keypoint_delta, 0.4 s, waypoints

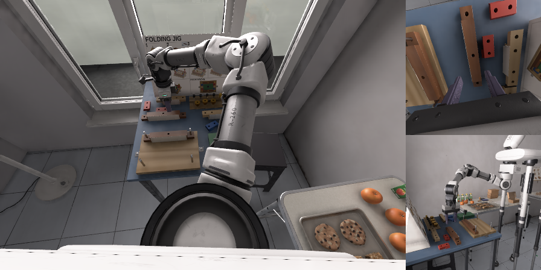R -162 526 545, 0 100 0, -16 0 99, 51. Base. Head 1 55. Camera 619, 0 82 58, 100 0 0

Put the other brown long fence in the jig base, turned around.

R500569504496499500506499501 B500500500
